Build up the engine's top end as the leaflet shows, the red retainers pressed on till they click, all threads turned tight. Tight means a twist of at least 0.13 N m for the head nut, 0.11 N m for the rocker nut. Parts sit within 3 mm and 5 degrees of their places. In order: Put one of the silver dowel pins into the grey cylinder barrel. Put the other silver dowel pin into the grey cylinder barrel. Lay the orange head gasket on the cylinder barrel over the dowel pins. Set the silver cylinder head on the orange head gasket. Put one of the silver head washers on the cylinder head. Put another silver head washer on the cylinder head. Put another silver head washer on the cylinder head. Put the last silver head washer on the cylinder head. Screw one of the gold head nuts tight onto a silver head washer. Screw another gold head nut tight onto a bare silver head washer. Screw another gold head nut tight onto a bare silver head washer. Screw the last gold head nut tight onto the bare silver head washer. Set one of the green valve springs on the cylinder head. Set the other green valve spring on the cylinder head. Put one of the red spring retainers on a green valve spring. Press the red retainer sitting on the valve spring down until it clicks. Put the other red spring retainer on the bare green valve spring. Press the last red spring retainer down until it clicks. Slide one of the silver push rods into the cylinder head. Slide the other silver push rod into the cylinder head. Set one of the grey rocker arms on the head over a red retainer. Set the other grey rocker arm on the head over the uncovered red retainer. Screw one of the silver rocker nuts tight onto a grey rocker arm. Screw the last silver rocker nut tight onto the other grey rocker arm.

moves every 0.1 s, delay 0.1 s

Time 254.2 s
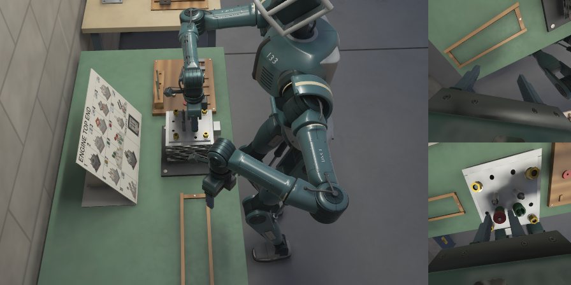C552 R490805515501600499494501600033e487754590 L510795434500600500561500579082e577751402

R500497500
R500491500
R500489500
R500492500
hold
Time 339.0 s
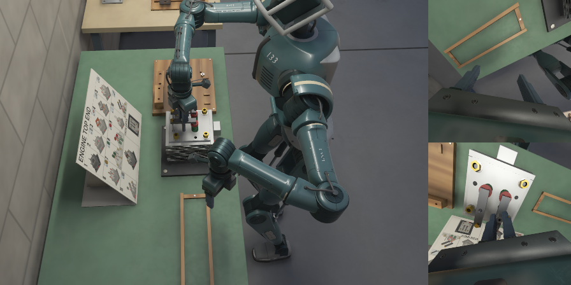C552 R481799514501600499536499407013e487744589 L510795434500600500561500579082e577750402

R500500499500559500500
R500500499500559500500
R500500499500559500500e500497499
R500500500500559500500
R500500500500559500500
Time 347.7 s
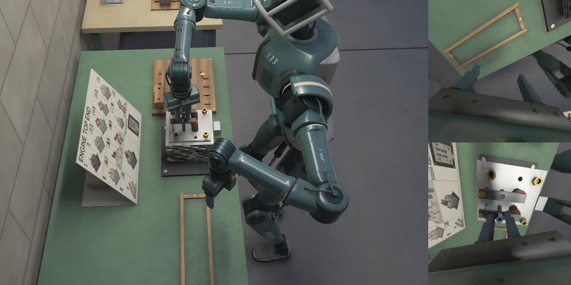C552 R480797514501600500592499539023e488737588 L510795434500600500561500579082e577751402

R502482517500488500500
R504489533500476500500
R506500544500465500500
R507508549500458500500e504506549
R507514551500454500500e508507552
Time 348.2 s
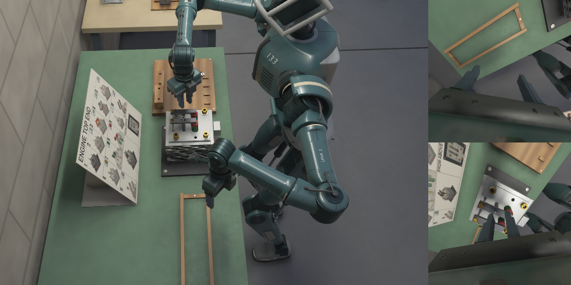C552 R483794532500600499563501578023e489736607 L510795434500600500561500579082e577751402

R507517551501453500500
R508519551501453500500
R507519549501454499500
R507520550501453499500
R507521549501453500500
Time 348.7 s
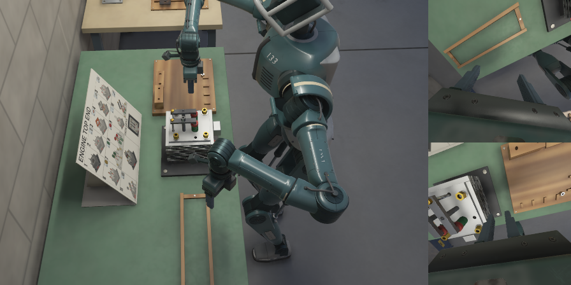C552 R487804559501600499482501598023e498743633 L510795434500600500561500579082e577751402

R507522549501453500500e529508543
R507522548501453500500e531506538
R507523547501454500500e533507536
R507524547501454500500
R507525548501452500500
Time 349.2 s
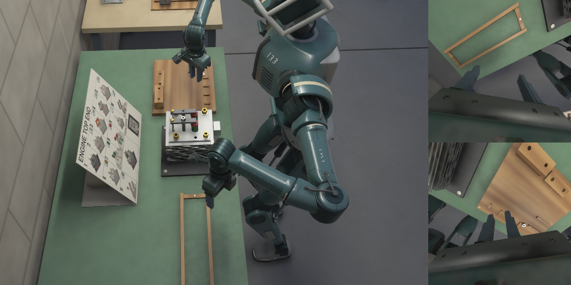C552 R491816585500600499413501550023e516747654 L509795434500600500561500579082e577751402

R507524547501453499500
R507525546501454499500
R506525544500455500500
R506523540500459500500
R505521533501466500500
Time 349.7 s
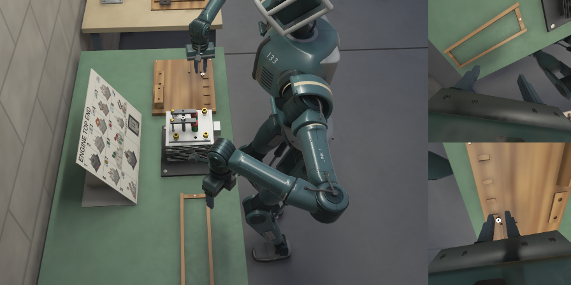C552 R495829608500600499405500470023e536750666 L510795434500600500561500579082e577751402

R503518523501480500500
R503515516500491500500
R501508508
hold
R500500500
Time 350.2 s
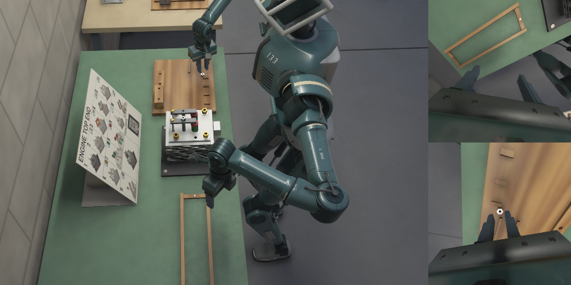C552 R496835616500600499412500452023e541751668 L510795434500600500561500579082e577751402

R500500500
R500501500
R500506499500498500500
R499512499500497500500
R499516499500497500500
R500516499500498500500
R501513500e494500498
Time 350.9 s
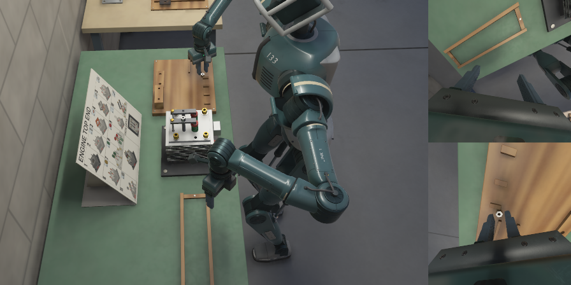C552 R496841615500600499414500449023e538753667 L510795434500600500561500579082e577751402

R500509500
R499505499
hold
hold
R500499501500500500492
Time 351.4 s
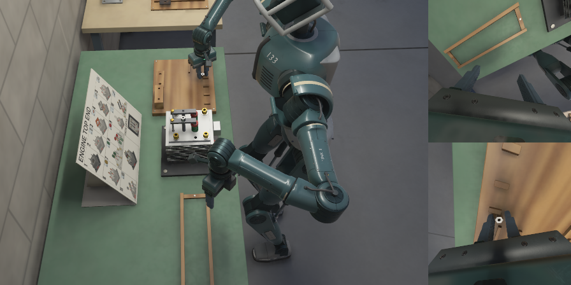C552 R496844615500600499414500449023e537753666 L510795434500600500561500579082e577750402

hold
R500500500500500500492
R500500500500500500493
hold
R500500500500500500494
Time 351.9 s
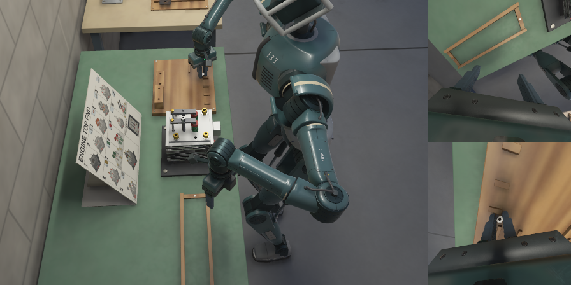C552 R496844615500600499414500449015e537753666 L510795434500600500561500579082e577750402

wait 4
R500492496
R498484490500498500500
R496477477500488500500
R494474465500477500500
R492471456500469500494
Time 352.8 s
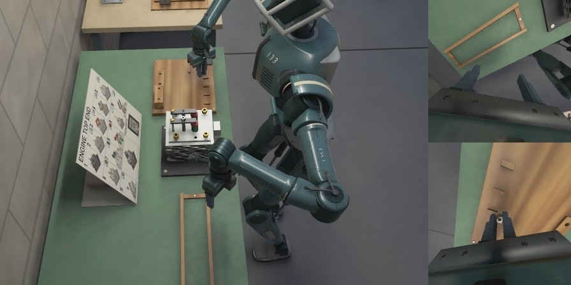C552 R494835606500600499424500435013e532751664 L510795434500600500561500579082e577750402

R491469451500464500500e461492479
R491468447500461500500e455488471
R491469447500461500500e456487468
R491469446500461500500e459487464
R491469447500462500500e462486460
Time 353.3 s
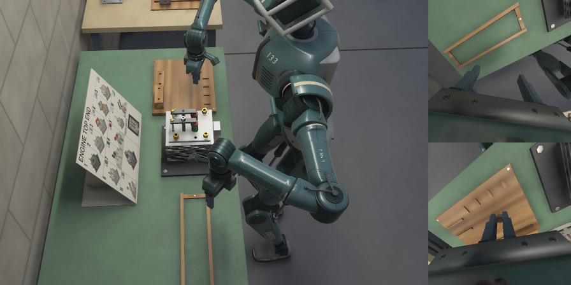C552 R489819579500600500485500401013e510746649 L510795434500600500561500579082e577751402

R491470447500462499500e465484457
R491470446499461499500e469485454
R490471445499461500500e473486453
R491472446500461500500e477487451
R491472447500461500500e481489450
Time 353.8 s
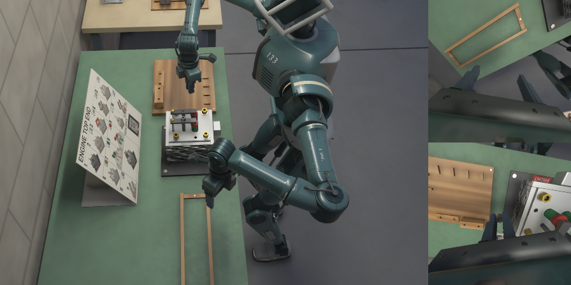C552 R484803550501600500554499416013e494738624 L510795434500600500561500579082e577750402

R492474449499463500500e486491452
R493479454499468500500e490493456
R494484461500474500500e494494463
R494490471500484500500
R496496480499493500500
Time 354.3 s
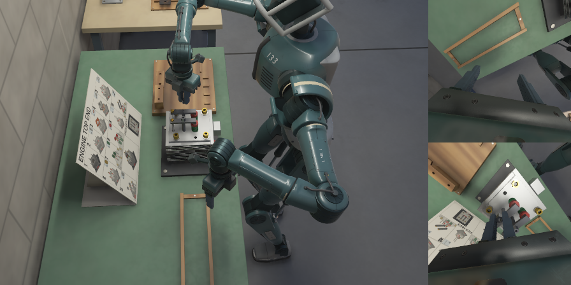C552 R480792528501600500589499455013e488734602 L510795434500600500561500579082e577751402

R498499489
hold
hold
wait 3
R500501501
hold
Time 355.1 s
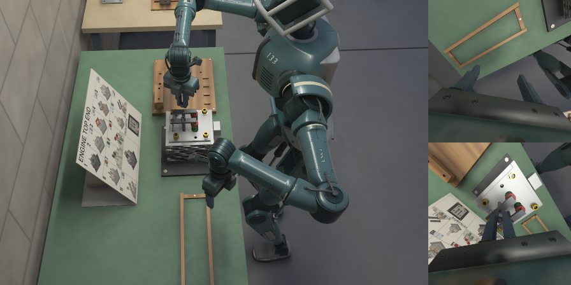C552 R480792525501600499590499456013e488734600 L510795434500600500561500579082e577751402

hold
hold
R501505500500496500500
R501511501500493500500
R501512501500495500500
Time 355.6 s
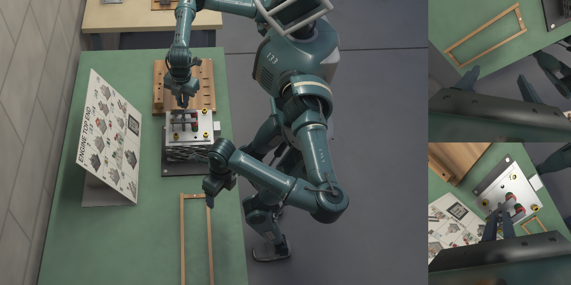C552 R480795525501600499592499461013e488736600 L510795434500600500561500579082e577751402

R500509501
R500507500
R500506500500504500500
R500503500500524500500
R500502499500546500500e501493498
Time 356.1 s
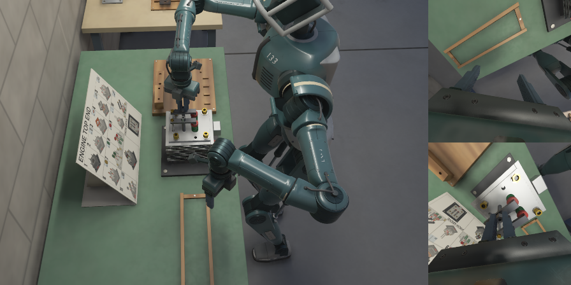C552 R480798526501600499586499449013e488737600 L510795434500600500561500579082e577751402

R500502499500556500500
R500502499500558500500
R500502500500559500500
R500502500500558500500e501493499
R500502500500558500500
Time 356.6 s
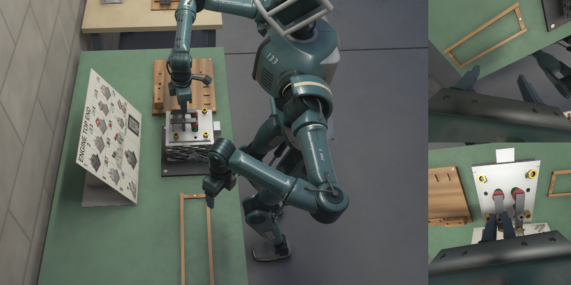C552 R480798525501600499499499400013e488734599 L510795434500600500561500579082e577751402

R500501500500560500500
R499501500500560500500e501493499
R499501500500559500500
R499501500500558500500e501493498
R499501501500558500500
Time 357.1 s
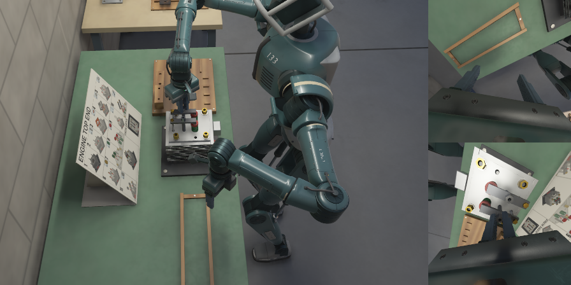C552 R480798525501600499411500455013e489731598 L510795434500600500561500579082e577751402

R499501501500558500500e502492499
R500501501500558500500
R500501501500558500500e502491499
R500501501499559500500
R500501501499559500500e503489499
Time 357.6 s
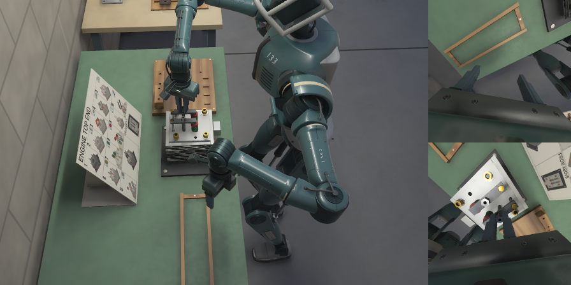C552 R480798525501600499418501558013e490727597 L509795434500600500561500579082e577750402

R500501501500558500500
R500501501500558499500
R500501501500559499500e503490497
R501501501500558500500
R501501501500559500500e505486496
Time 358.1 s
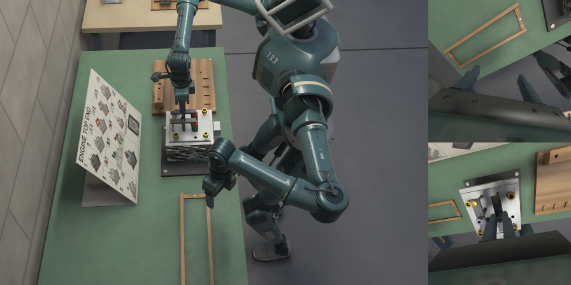C552 R480798525501600499512501599013e491721596 L510795434500600500561500579082e577751402

R501501501500558500500
R501501501500558500500
R501501501499558500500e506486494
R501501500499554500500
R500501500500535500500
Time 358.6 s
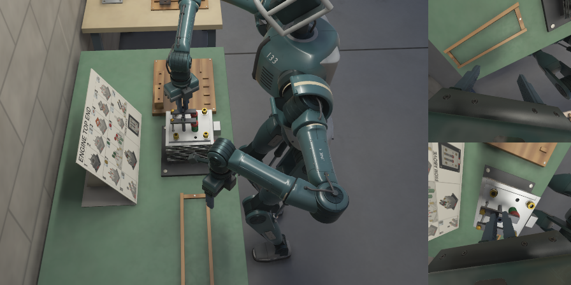C552 R480798525501600499592500538013e494714593 L510795434500600500561500579082e577751402

R500501500500513500500
hold
hold
R500501500500499500510
hold
hold
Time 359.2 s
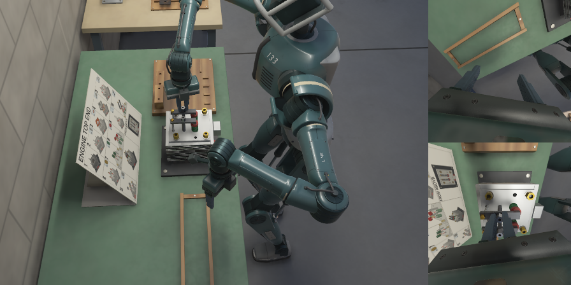C552 R480798526501600499596500527020e494713593 L510795434500600500561500579082e577751402

R500500500500500500500
R500500499500487500500
R499500499500464500500
R499500500500447500500e495511506
R500500500500442500500
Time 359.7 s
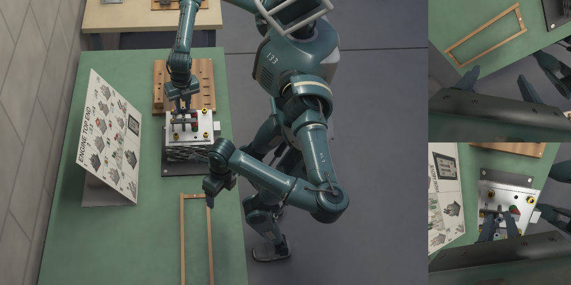C552 R480799525501600499581500559023e493717594 L510795434500600500561500579082e577751402

R500499499500442500500
R500500499500441500500e496511504
R499500500500441500500
R500500500500441500500
R500501500501442500500e497510503
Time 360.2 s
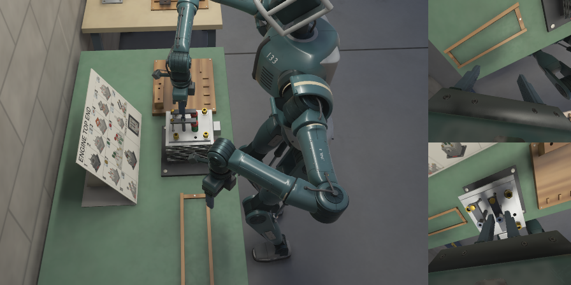C552 R480798525501600499486502599023e491723597 L510795434500600500561500579082e577751402

R501500499500441500500
R501500499500440500500
R501500500500441500500e498508501
R500500500500441501500
R500500500500441501500
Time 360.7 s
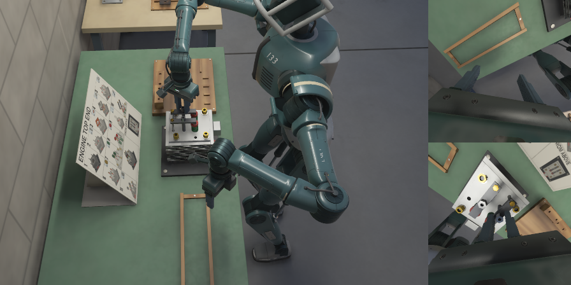C552 R480798525501600499406502533023e489728598 L510795434500600500561500579082e577751402

R501501500500441500500e498508501
R501501500501441500500
R500500500500441500500
R500500500500441500500e499506501
R500500501500442500500
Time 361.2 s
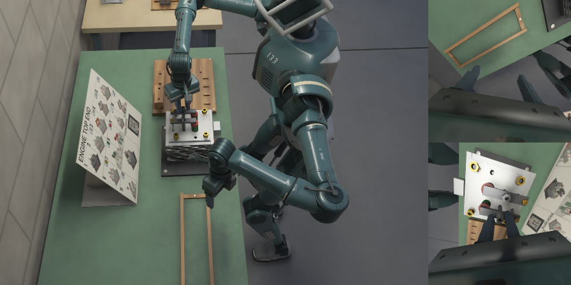C552 R480799525501600499427500432023e488733599 L510795434500600500561500579082e577751402

R501500500500441500500
R501500500500441500500e499505501
R500500501500440501500
R500500501500441501500
R500500500500441500500e500504502
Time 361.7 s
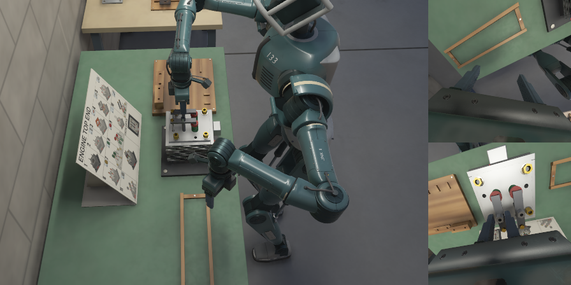C552 R480798525501600499527499404023e488736600 L510795434500600500561500579082e577750402

R500500500500455500492
R500500500500477500500
hold
R499500500500500500494
hold
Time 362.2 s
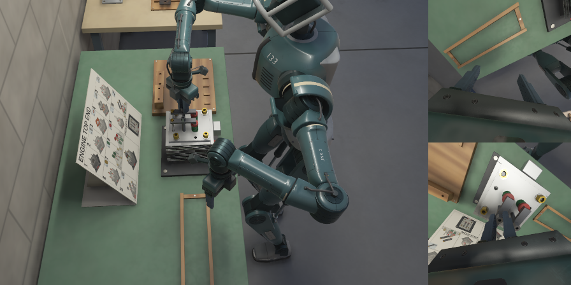C552 R480798526501600499572499431014e488737600 L510795434500600500561500579082e577751402

hold
R500500500500513500500
R500500499500536500494
R500500499500553500500e501493499
R500500499500558500500
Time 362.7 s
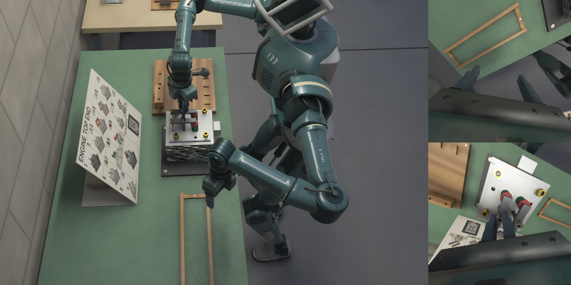C552 R480799525501600499544499410013e488736599 L510795434500600500561500579082e577751402

R499500499500559500500
R499500500500559500500e501493500
R499500500500559500500
R499500500500560500500
R499500500500559500500e501494499
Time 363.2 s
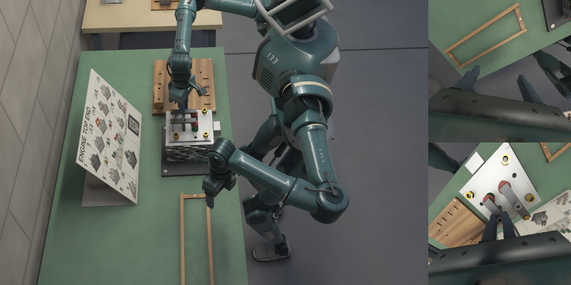C552 R480799525501600499441500419013e488733598 L510795434500600500561500579082e577751402

R499500501500559500500
R499500501500559500500e502490499
R499500501500559500500
R499500501500559500500
R500500501500558500500e502491498
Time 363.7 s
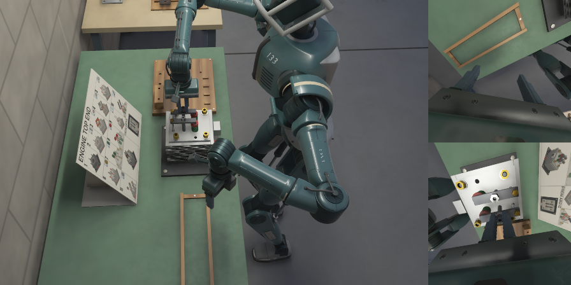C552 R480799525501600499401501516013e489729598 L510795434500600500561500579082e577751402

R500500502500558500500
R500500502500559500500e503489499
R500500502500560500500
R500500501500559500500e504487498
R501500501500559500500
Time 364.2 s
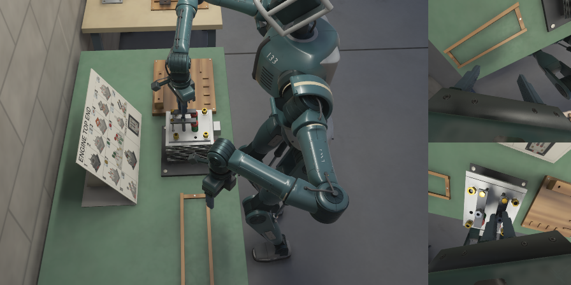C552 R480799525501600499468501595013e491723596 L510795434500600500561500579082e577751402

R501500501500559500500
R501500501500559500500e504488497
R501500501500558500500
R501500501500559500500e506485494
R501500500500558500500
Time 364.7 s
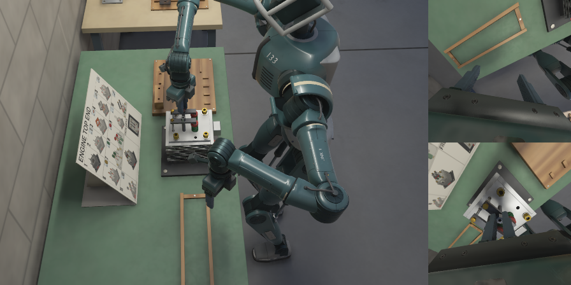C552 R480799525501600499569500572013e493717594 L510795434500600500561500579082e577751402

R501500500500546500510
R500499500500523500500
hold
R499500500
hold
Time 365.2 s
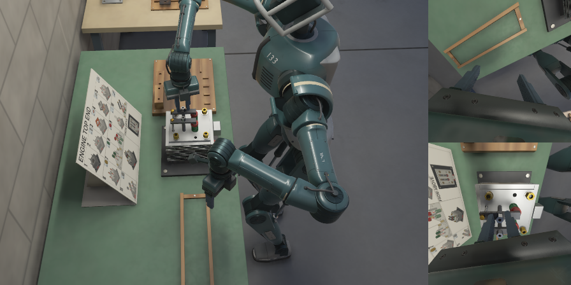C552 R480799525501600499596499527023e494714593 L510795434500600500561500579082e577751402

hold
hold
R500500500500476500500
R500500500500452500500e496510505
R500500500500442500500
R500500499500441500500
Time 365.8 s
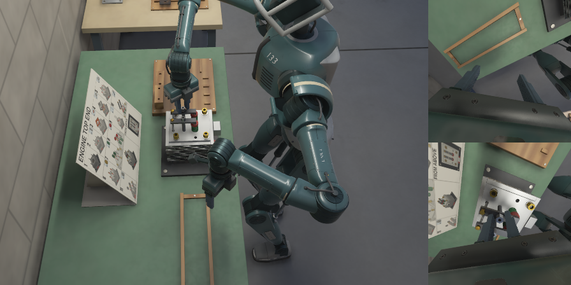C552 R480799525501600499567500574023e493718595 L510795434500600500561500579082e577751402

R500500499500440500500e495512504
R500500500500441500500
R500500500500441500500
R500501500500441500500e497510502
R500500499500441500500
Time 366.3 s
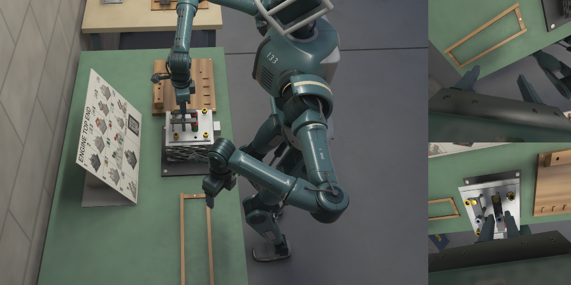C552 R480799525501600499464502593023e490724597 L510795434500600500561500579082e577751402

R501500499500442500500
R501500499500442500500e498508501
R500500500500440501500
R500500500500441501500
R501501500500441500500e498508501
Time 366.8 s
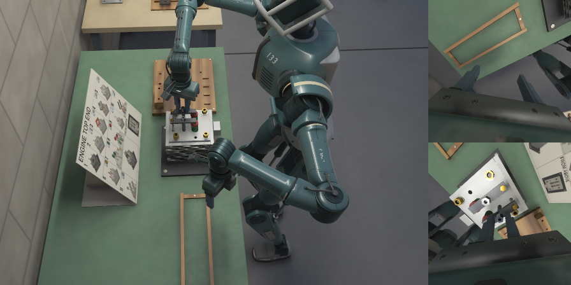C552 R480799525501600499401501511023e489730598 L510795434500600500561500579082e577751402

R501500500501442500500
R500500500501441500500
R500500500500442500500e499506501
R500500501500442500500
R501500501500441500500
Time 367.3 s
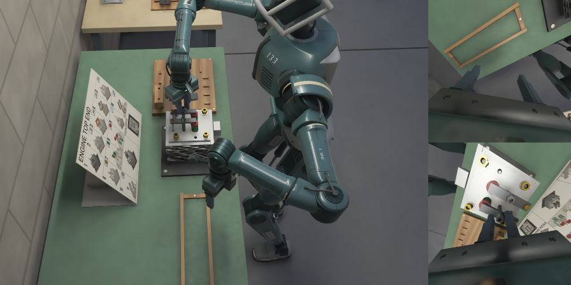C552 R480799525501600499444500417023e488733599 L510795434500600500561500579082e577751402

R501500500500442500500e499506501
R500500500500440500500
R500500500500441500500e500503502
R500501501500441500500
R500500501500445500492
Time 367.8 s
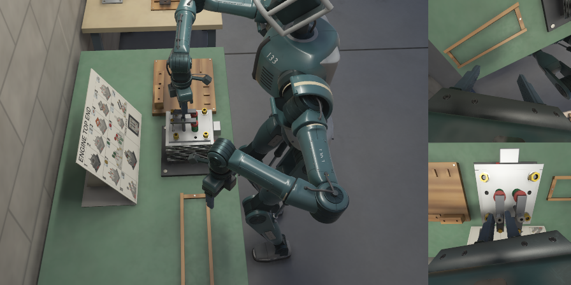C552 R480799525501600499548499412023e488736599 L510795434500600500561500579082e577751402

R500500500500466500500
R500500500500487500500
R500500500500498500494
hold
hold
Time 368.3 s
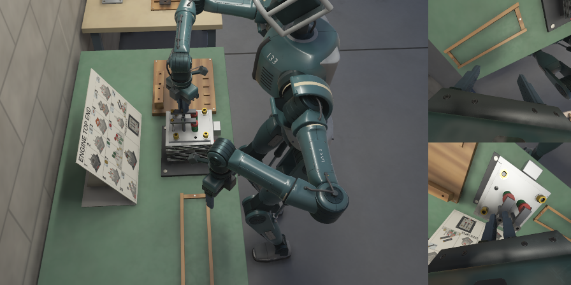C552 R480799526501600499572499430014e488738600 L510795434500600500561500579082e577751402

R500500500500504500500
R500500499500524500494e500496498
R500500499500546500500
R500500499500557500500e501493499
R500500499500559500500
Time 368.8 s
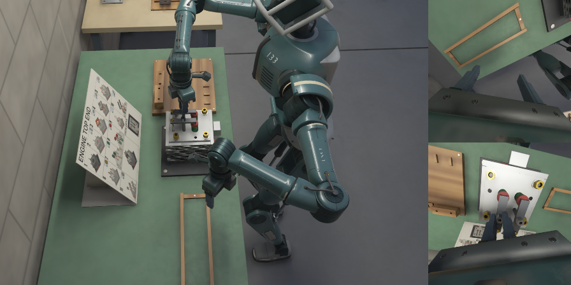C552 R480799525501600499523499403013e488736599 L510795434500600500561500579082e577751402

R500500500500558500500e501493499
R499500500500559500500
R499500500500559500500
R499500500500560500500e501493498
R499500500500559500500
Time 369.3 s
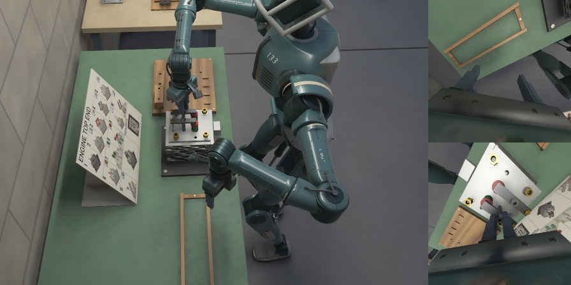C552 R480799525501600499425500434013e488733598 L510795434500600500561500579082e577750402

R499500501500559500500e502491499
R499500501500559500500
R499500501500559500500
R500500501500559500500e502491499
R500500501500558500500
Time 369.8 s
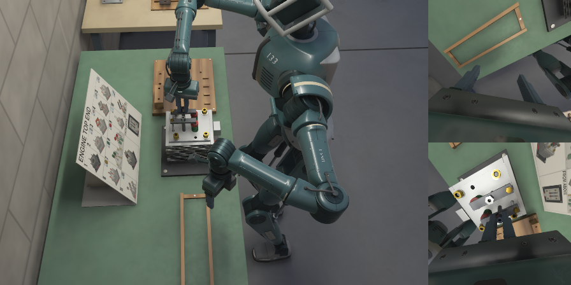C552 R480799525501600499407501537013e489729598 L510795434500600500561500579082e577751402

R500500501500559500500e503488499
R500500502500560500500
R500500501500559500500
R500500501500558500500e503489498
R501500501500558500500
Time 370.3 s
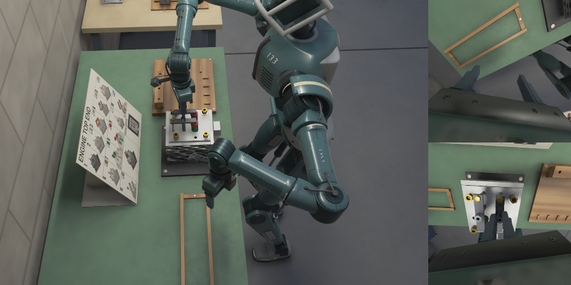C552 R480799525501600499489501599013e491723596 L509795434500600500561500579082e577750402

R501500501500559500500e504488497
R501500501500559500500
R501500501499559500500e505487496
R501500501499558500500
R501500500500554500510
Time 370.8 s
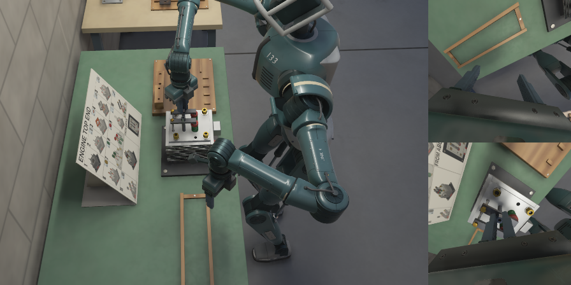C552 R480799525501600499583500555013e493717594 L510795434500600500561500579082e577751402

R500500500500534500500e504491496
R499499500500514501500
hold
hold
hold
R500500500500475500500
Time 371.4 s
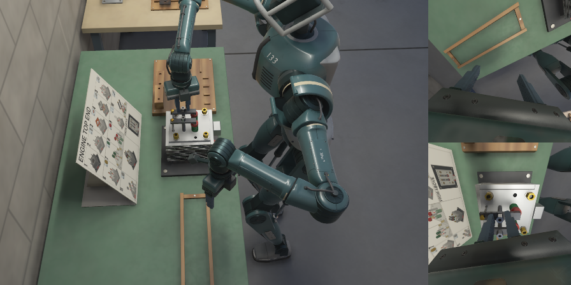C552 R480799526500600499596500527023e494714593 L510795434500600500561500579082e577751402

R500500500500451500500
R500500500500442499500e494514506
R499500499500442500500
R499500499500441500500
R500501500500442500500e497510503
